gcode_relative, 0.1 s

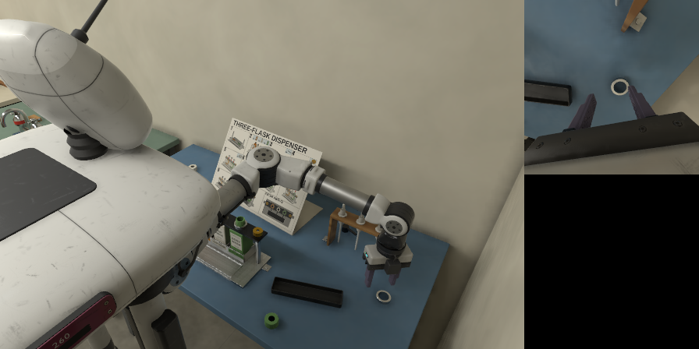R 656 -358 66, -1 1 -100, 67 -75 -1, 58. Base. Camera -49 -482 852, 67 49 -56, 59 -81 -1

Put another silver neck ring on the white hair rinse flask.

G91 G1 X0.6 Y-3.0 Z-9.4
